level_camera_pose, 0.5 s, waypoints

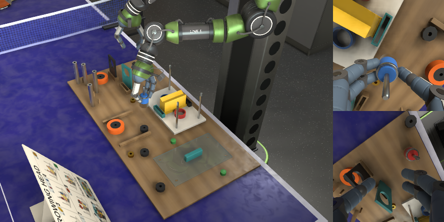R -128 750 1251, 0 100 0, 100 0 8, 41, tips 0 -30 146, 12 29 147, -12 29 147. L -66 816 1002, 0 100 0, -56 0 -83, 25, tips 0 21 144, 12 -22 146, -12 -21 146. Base. Camera 901, 1 66 75, 100 -2 0
R468687563500600500600500508041t500500500i500500500m500500500 L483704500500600500444500417025t500500500i500500500m500500500 B500500500

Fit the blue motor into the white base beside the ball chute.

R468702563500600500600500509041m500499500 L501699513501600500431501428010t500486495i500513496m500512496
